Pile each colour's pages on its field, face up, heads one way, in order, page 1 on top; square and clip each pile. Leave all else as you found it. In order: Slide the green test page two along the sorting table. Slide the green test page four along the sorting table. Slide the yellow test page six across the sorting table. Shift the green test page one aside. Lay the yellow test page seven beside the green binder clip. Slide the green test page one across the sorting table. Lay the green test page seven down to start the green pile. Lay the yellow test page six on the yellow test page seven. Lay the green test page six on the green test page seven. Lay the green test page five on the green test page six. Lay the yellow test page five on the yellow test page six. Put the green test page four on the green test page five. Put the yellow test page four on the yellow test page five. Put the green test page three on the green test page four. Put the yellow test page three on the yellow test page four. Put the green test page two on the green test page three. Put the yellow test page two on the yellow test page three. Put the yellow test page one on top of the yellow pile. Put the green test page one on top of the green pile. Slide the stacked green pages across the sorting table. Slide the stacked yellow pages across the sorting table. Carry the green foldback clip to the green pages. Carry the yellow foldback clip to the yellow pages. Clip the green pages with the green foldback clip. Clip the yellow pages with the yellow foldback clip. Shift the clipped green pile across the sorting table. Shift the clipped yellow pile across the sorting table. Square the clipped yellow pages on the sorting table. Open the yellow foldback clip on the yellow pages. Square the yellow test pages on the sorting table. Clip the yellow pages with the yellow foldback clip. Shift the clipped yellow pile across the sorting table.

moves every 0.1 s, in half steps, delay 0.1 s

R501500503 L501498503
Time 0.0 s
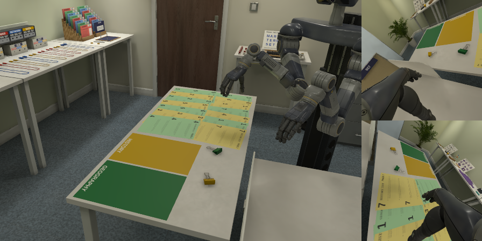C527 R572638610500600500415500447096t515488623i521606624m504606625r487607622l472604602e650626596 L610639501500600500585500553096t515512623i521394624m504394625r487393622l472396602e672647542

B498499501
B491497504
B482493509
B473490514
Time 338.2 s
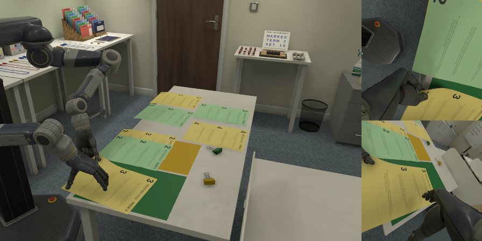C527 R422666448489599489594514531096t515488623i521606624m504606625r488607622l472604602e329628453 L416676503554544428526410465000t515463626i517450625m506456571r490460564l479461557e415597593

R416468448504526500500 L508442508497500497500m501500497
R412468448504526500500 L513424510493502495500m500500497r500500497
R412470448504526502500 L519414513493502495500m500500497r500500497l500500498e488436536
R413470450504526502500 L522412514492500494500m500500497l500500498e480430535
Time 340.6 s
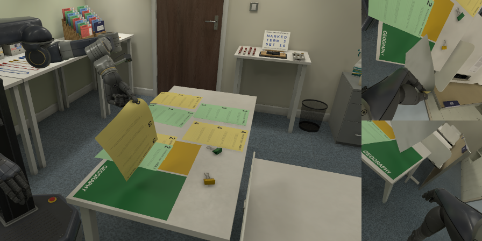C527 R375649420486599502597514482096t515488623i521606624m504606625r488607622l472604602e303643447 L465597471568510427507400493000t515462626i517450625m506455563r490457556l478458551e420572578

L525498408499502497500
L512498403
L504498401
L499498403e480496393
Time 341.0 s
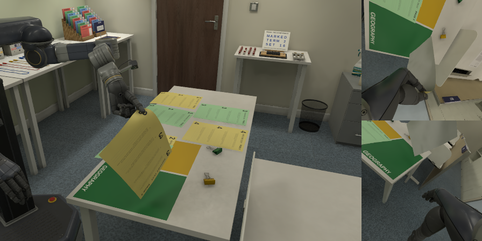C527 R375649420486599502597514482096t515488623i521606624m504606625r488607622l472604602e303643447 L472597450567509427506400493000t515462626i517450625m506455563r490457556l478458551e421574557

L496500435
L495498476
hold
hold
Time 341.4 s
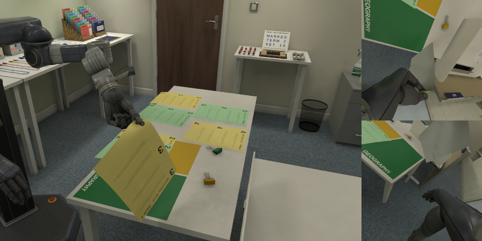C527 R375649420486599503597514482096t515488623i521606624m504606625r488607622l472604602e303643447 L472597435567509427505400493000t515462626i517450625m506455563r490457556l478458551e418573543

hold
hold
R500500500
hold
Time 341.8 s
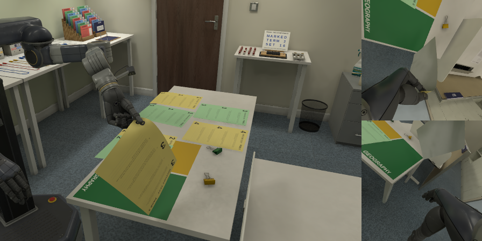C527 R375649420486599502597514482096t515488623i521606624m504606625r488607622l472604602e303643447 L472597436567508427505400493000t515462626i517450625m506455563r490457556l478458551e418573543

R499500502
hold
hold
hold
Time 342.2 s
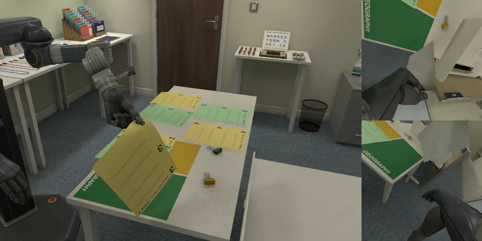C527 R375649420486599502597514482096t515488623i521606624m504606625r488607622l472604602e303643447 L472597436567508427505400493000t515462626i517450625m506455563r490457556l478458551e418573543

B500502500
B500507500
B500514500
B501521499
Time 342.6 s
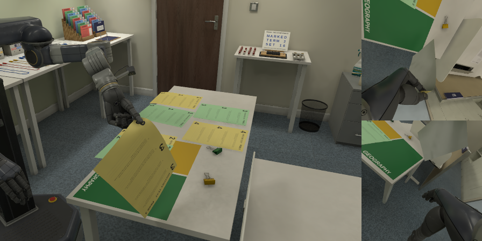C527 R376650421486599503597514482096t515488623i521606624m504606625r488607622l472604602e304643448 L473597436567508427505400493000t515462626i517450625m506455563r490457556l478458551e419573544

B501528499
B501535499
B501541499
B501547499
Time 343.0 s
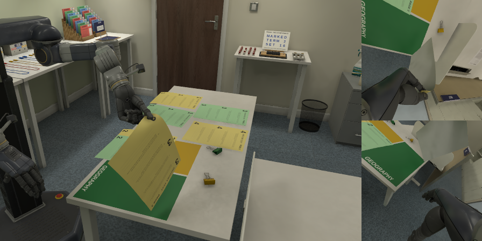C527 R384650430486599503597514482096t515488623i521606624m504606625r488607622l472604602e312643457 L481597445567508426505400493000t515462626i517450625m506455563r490457556l478458551e427573552

B501552499
B502556498
B502560498
B502563498
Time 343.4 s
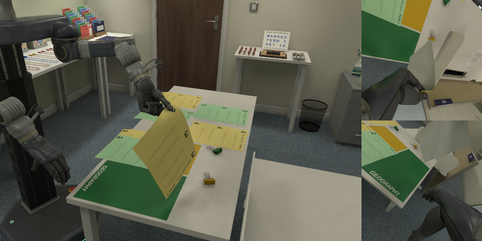C527 R398649446486599503597514481096t515488623i521606624m504606625r488607622l472604602e327643474 L495597461567508426505400493000t515462626i517450625m506455563r490457556l478458551e443573568

B502566498
B502568498
B502569498
B502569498
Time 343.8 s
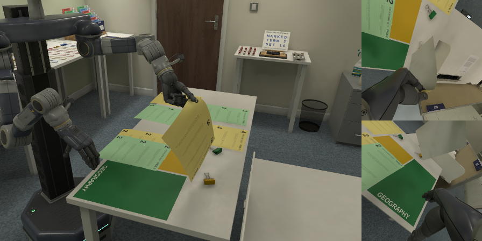C527 R418649467486599503597514481096t515488623i521606624m504606625r488607622l472604602e346643496 L515597482566508426505400493000t515462626i517450625m506455563r490457556l478458551e462573589

B502568498
B502567498
B502565498
B502563498
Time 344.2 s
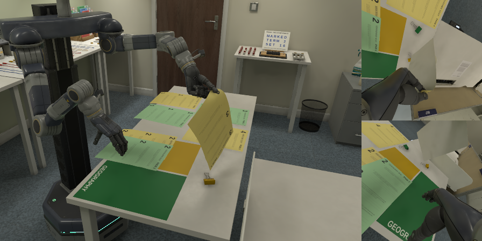C527 R438649489486599503597514480096t515488623i521606624m504606625r488607622l472604602e366643518 L535597503566508425505400493000t515462626i517450625m506455563r490457556l478458551e483573611

B502559498
B502555499
B501550499
B501545499
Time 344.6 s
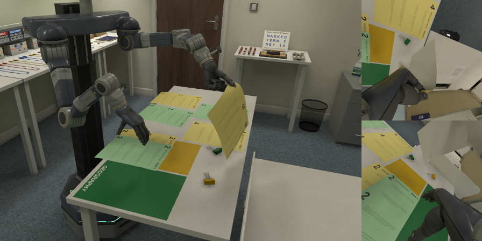C527 R456649509486599503597514480096t515488623i521606624m504606625r488607622l472604602e384643537 L553597522565508425505400493000t515462626i517450625m506455563r490457556l478458551e502573630

B501539499
B501533499
B501526499
B501519499
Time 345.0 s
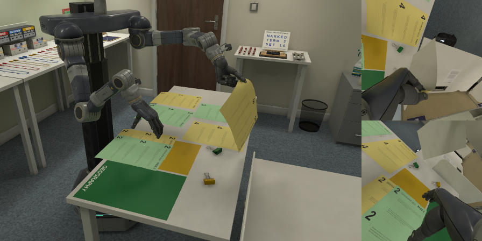C527 R468649522486599503597514479096t515488623i521606624m504606625r488607622l472604602e396643550 L565597534565508425505400494000t515462626i517450625m506455563r490457556l478458551e514573642

B500512500
hold
hold
hold
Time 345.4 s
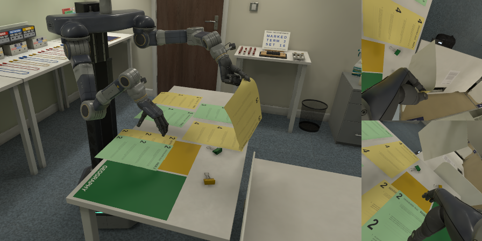C527 R472649526486599503597514479096t515488623i521606624m504606625r488607622l472604602e400643555 L569597538565508425505400493000t515462626i517450625m506455563r490457556l478458551e518573646

hold
hold
hold
hold
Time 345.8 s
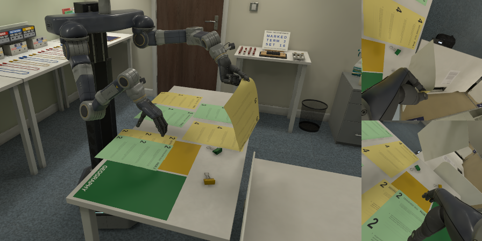C527 R471650525486599503597514479096t515488623i521606624m504606625r488607622l472604602e400643554 L569597538565508425505400493000t515462626i517450625m506455563r490457556l478458551e518573646

hold
hold
hold
L486514527
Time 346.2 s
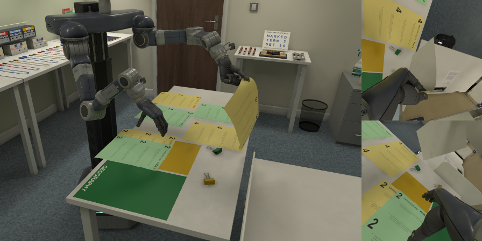C527 R471649525486599503597514479096t515488623i521606624m504606625r488607622l472604602e400643554 L569597538565508425505400493000t515462626i517450625m506455563r490457556l478458551e518573646

L473528551500498500500
L469534561
L468534558499498502500
L464544556501498503500e509508550
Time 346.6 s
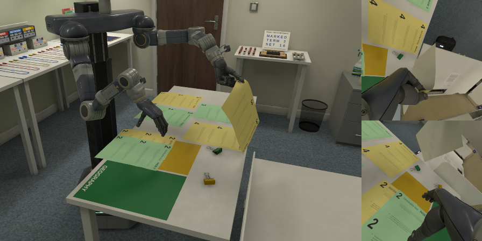C527 R471649525486599503597514479096t515488623i521606624m504606625r488607622l472604602e400643554 L564602547566508425505400493000t515462626i517450625m506455563r490457556l478458551e521575656

L460554557505500504500
L457556558505500504500
L457556558505500504500
L456556559507500505500
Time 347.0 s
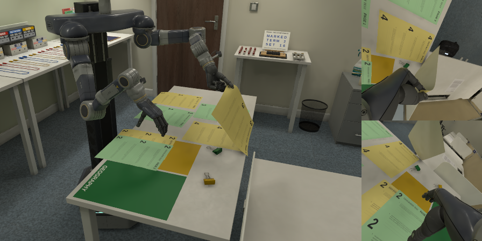C527 R471649525486599503597514479096t515488623i521606624m504606625r488607622l472604602e400643554 L556614559566512426508401491000t515462626i517450625m506455563r490457556l478458551e522578668

L455554561507500505500
L454552560507500505500
L456554559507500505500e496514538
L458558556507500505500
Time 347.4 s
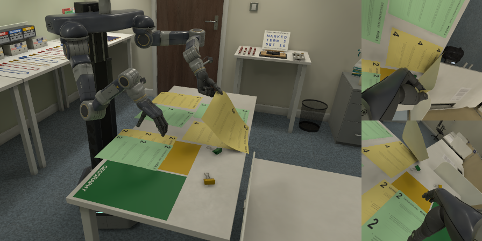C527 R471649525486599503597514479096t515488623i521606624m504606625r488607622l472604602e400643554 L546626573565517426511402487000t515462626i517450625m506455563r490457556l478458551e522583679

R505500504 L459562554506500507500
R535502520500502500500 L461564553506500507500
R567506536500504500500 L465566550507500505500
R583508545500506500500 L467568545507500505500
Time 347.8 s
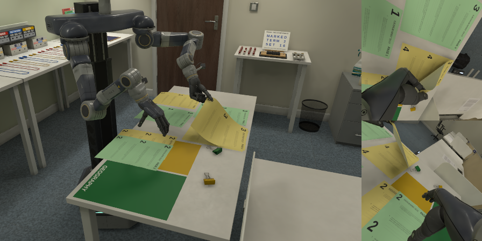C527 R475650527486599503597514479096t515488623i521606624m504606625r488607622l472604602e402643554 L537641585564524427516403482000t515462626i517450625m506455563r490457556l478458551e520588688

R584510548500506500500 L472568538508500508500
R583508545498504499500 L475566533509500509500
R581508545499504497500 L476564529510500507500
R581508545501506498500 L480562526508500506500
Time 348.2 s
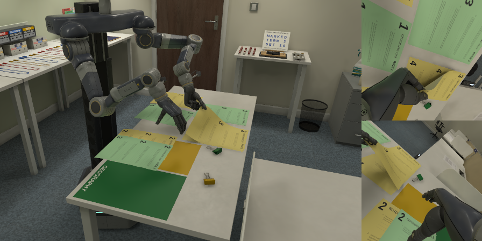C527 R494652537486599503596515475096t515488623i521606624m504606625r488607622l472604602e412639556 L531656593563531429521405477000t515462626i517450625m506455563r490457556l478458551e518595692

R581508545501506498500 L481558524508500508500
R583508545499506497500 L486550518
R581508545499506497500 L491540511504500502500
R581508545501504498500 L491534509
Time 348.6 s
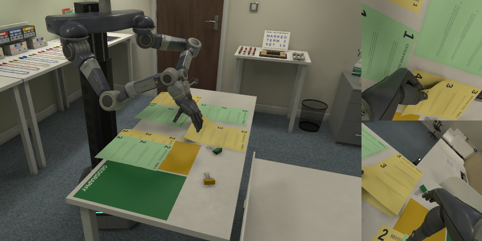C527 R512654547486599504595514471096t515488623i521606624m504606625r488607622l472604602e424632560 L527670598561537430525407472000t515462626i517450625m506455563r490457556l478458551e517601694

R575508542501504498500 L490530509502500501500
R543504526 L493518506
R512500507
hold
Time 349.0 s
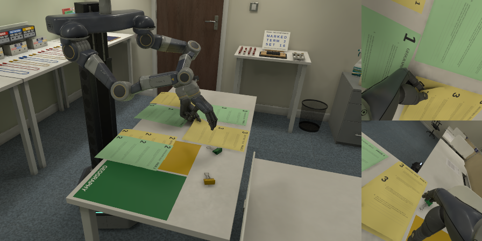C527 R528656556486599505594514468096t515488623i521606624m504606625r488607622l472604602e435623565 L526676600561539431526408471000t515462626i517450625m506455563r490457556l478458551e515604694

hold
hold
hold
hold
R496498500
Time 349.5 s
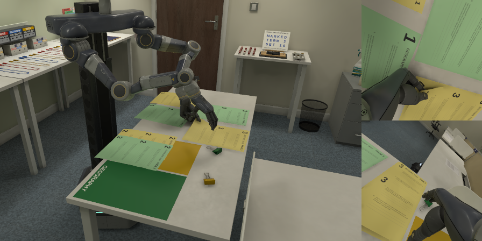C527 R528656556487599505594514468096t515488623i521606624m504606625r488607622l472604602e435623565 L526676600561539431526408471000t515462626i517450625m506455563r490457556l478458551e515604694

hold
L494498504500498500500
L492498508500496500500
L493500506
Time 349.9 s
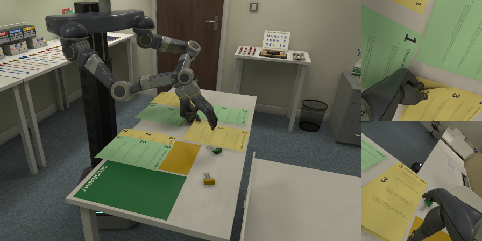C527 R528656556487599505594514468096t515488623i521606624m504606625r488607622l472604602e434623565 L526676601562539432526408471000t515462626i517450625m506455563r490457556l478458551e515604694

hold
hold
L497498501
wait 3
L493498501500496500500
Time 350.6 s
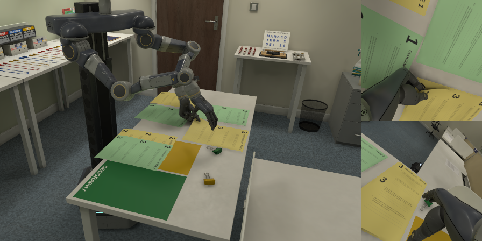C527 R528656556487599505594514468096t515488623i521606624m504606625r488607622l472604602e434623565 L525676601562539432526408471000t515462626i517450625m506455563r490457556l478458551e515605695

L489498504500494500500
L491498505
hold
hold
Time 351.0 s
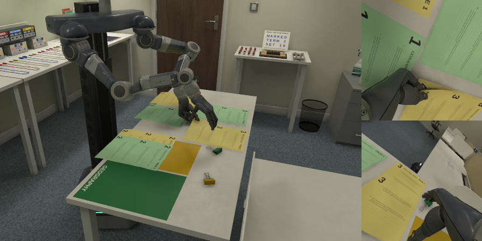C527 R528656556487599505594514468096t515488623i521606624m504606625r488607622l472604602e434623565 L524676602564539434527408472000t515462626i517450625m506455563r490457556l478458551e515606695

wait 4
L496498498
L497500497500498500500
hold
hold
hold
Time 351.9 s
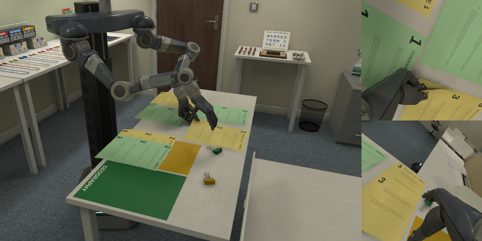C527 R528656556487599505594514468096t515488623i521606624m504606625r488607622l472604602e434623565 L524676602565539434527408472000t515462626i517450625m506455563r490457556l478458551e515606694

L497498501
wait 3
L498498499500504500500
L500498500500506500500
L499498502
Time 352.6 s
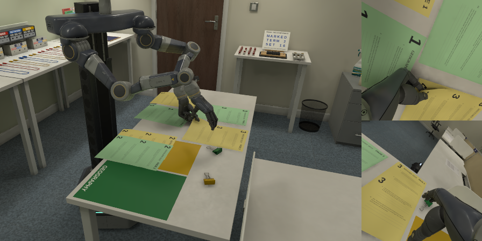C527 R528656556487599505594514468096t515488623i521606624m504606625r488607622l472604602e434623565 L524676602563539433527408472000t515462626i517450625m506455563r490457556l478458551e515606694

hold
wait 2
Lt501486496i502509497m500500501r500500501l500500501
L498498499t501495498i500500499m500501505r500502503l501501503
Lt500505498i498489500m500499507r500501505l501502507
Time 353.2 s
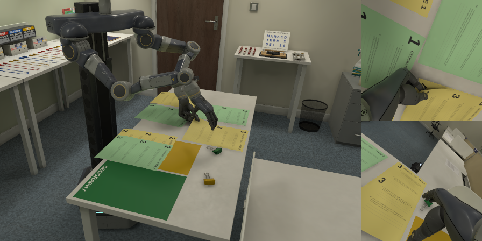C527 R528656556487599505594514468096t515488623i521606624m504606625r488607622l472604602e434623565 L524676602563539433527408472000t515462626i517449625m506455563r490457556l478458551e515605695

Lt500508498i497484501m500501509r500502505l500502505
Lt500510498i498485499m500501507r500501504l500501503
Lt500506500i499493500r500500502l500500502
Lm499500503r500500502
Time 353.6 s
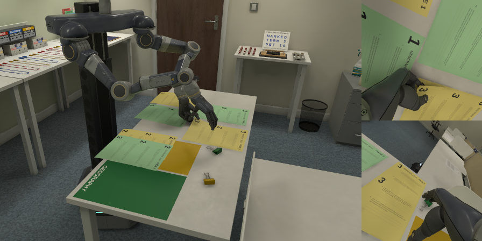C527 R528656556487599505594514468096t515488623i521606624m504606625r488607622l472604602e434623565 L524676602563539433527408472006t515469624i515438625m507456572r490459562l478461557e515605695

Li499496501m499500502r500500502l500500502
L497500501i499495500m499499502r500500502
L497498501m500499502r500500502
L498496499l501500501
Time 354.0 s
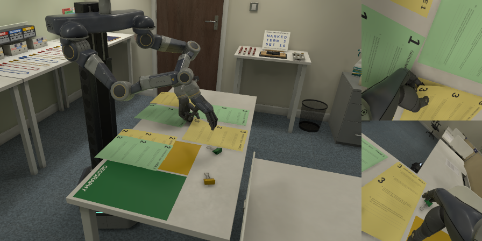C527 R528656556487599505594514468096t515488623i521606624m504606625r488607622l472604602e434623565 L524676602563539433527408472009t515471625i515438625m506457575r490459565l478461559e515605695

L498496499i499495501r500501501
L498494499m500500499
L498492499i499496501
hold
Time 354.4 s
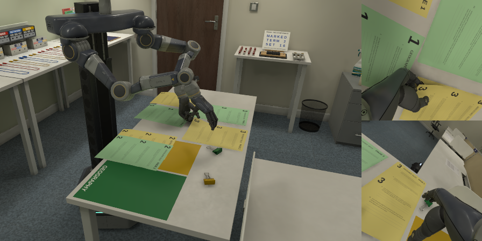C527 R528656556487599505594514468096t515488623i521606624m504606625r488607622l472604602e434623565 L525675602563539433527408472011t515471625i515434625m506456575r490460566l479461560e515604695

L496496500i500501500
L490494507504500502500
L482492521508500506500i501503500
L475490531511500509500i500502500
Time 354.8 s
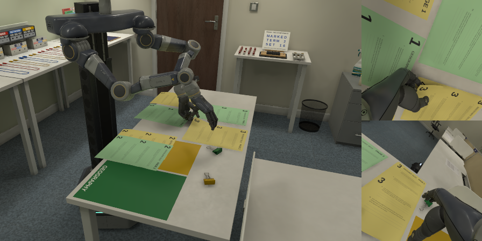C527 R528656556487599505594514468096t515488623i521606624m504606625r488607622l472604602e434623565 L523674603562541433528409470011t515471625i515434626m506456575r490460566l479461560e515603695

L474488534512500512500
L473478532509500510500
L473464532507500505500
L471450535
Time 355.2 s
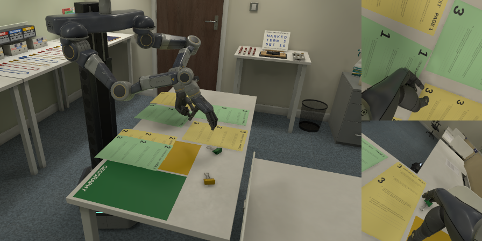C527 R528656556487599505594514468096t515488623i521606624m504606625r488607622l472604602e434623565 L518670610559551437535414463010t515471625i515436626m506456574r490460566l479461560e516597698

L471440535
L477452527
L488478512
L497494501500500500500
